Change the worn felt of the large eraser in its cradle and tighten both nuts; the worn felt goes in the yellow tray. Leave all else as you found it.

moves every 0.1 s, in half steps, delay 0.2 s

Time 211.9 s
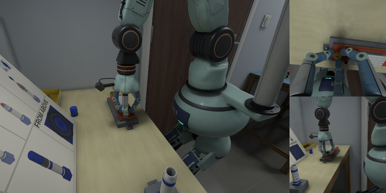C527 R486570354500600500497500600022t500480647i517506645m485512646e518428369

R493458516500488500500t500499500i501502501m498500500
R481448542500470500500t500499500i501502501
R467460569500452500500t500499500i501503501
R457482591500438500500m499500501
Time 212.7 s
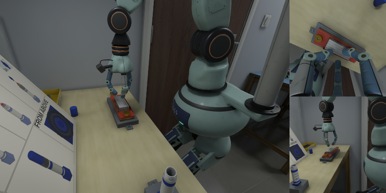C527 R477559374500600499453501588030t500477647i520511646m480512647e524423378

R452504603502428501500
R453506601502430501500
R459526591502436501500
R467552573502450501500
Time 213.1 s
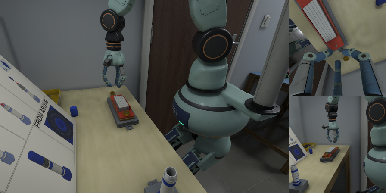C527 R469559394500600499418501557030t500477647i520511646m480512646e517427385

R480558544502470501500
R491548520502486501500
R498530504
hold
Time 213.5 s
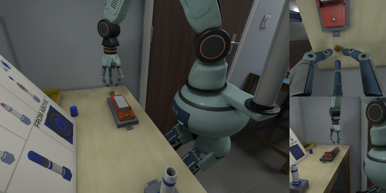C527 R461566412501600499402501519030t500477647i520511646m480512646e506434393

hold
hold
hold
R502516501
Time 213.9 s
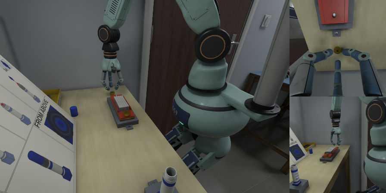C527 R460571413500600500401500515030t500477647i520511646m480512646e504436393

R502532501
R500536500
R500528500
R501516498
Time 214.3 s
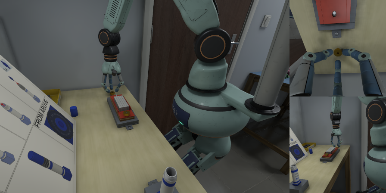C527 R460576413501600500401501516030t500477647i520511646m480512646e501438394

hold
R500500500
hold
Rt500505500i496498500m504498500
hold
Rt500505500i496498500m504498500
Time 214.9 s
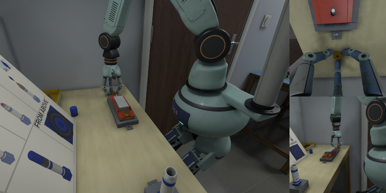C527 R460579413500600500401500515030t500477647i520511646m480512646e499440395

Rt500501500i499499500m501499500
Rt500504498i495497498m504497498
Rt500506497i492495496m507496497
R500498500
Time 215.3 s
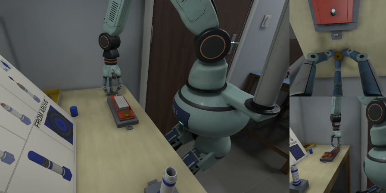C527 R460579413500600500401500515023t500481647i517510647m483510646e499440395

R500486500t500506498m507496497
R500468500500496500500
R502442496500482500500
R504422491500464500500
